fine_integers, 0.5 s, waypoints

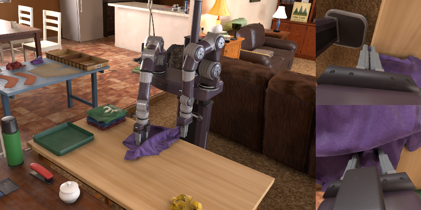R 439 2 821, 0 0 -100, 100 1 0, 51. L 229 153 832, 0 0 -100, 100 1 0, 7. Base. Camera 1603 943 1711, -74 -53 -40, -60 80 5
43852,245,82057,-22029,-22342,-24,5107,22934,15308,83222,22103,22311,-30,669,0,0,0

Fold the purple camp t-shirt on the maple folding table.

43898,236,81766,-22027,-22341,-14,4806,22935,15314,83217,22106,22309,-17,419,-2,0,0
